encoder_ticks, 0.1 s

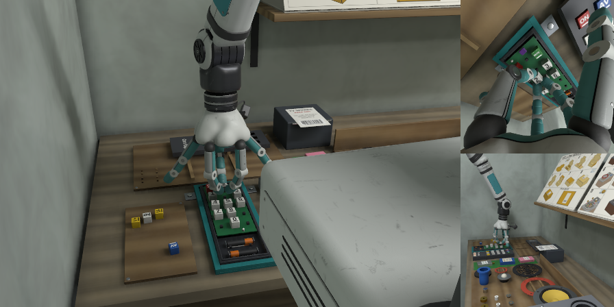R joints -17 45 103 4 37 -160, 532 158 871, -11 1 -99, -99 10 11, 15, tips 0 -16 147, 103 -34 137, 9 12 146, -9 12 146, -103 -33 138. Torso joints 762. Base. Camera -133 320 1289, 86 -23 -46, -25 -97 0
1851,2565,3225,2092,2467,227,15,0,-16,147,103,-34,137,9,12,146,-9,12,146,-103,-33,138,762,0,0,2048

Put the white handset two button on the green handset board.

1850,2573,3223,2083,2458,206,0,0,-13,146,103,-34,137,8,11,146,-8,11,146,-108,-35,133,762,0,0,2048
